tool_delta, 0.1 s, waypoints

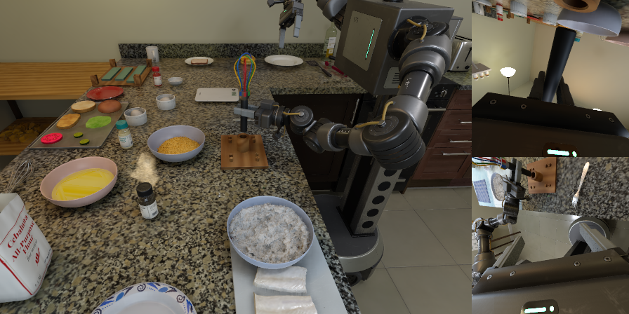R 206 231 1124, -10 82 -56, -29 52 81, 110. L 15 390 833, -92 0 39, -39 0 -92, 23. Camera 559, 1 58 82, 100 -1 0

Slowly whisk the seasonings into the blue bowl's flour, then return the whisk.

R499500500 L509500500500500500477
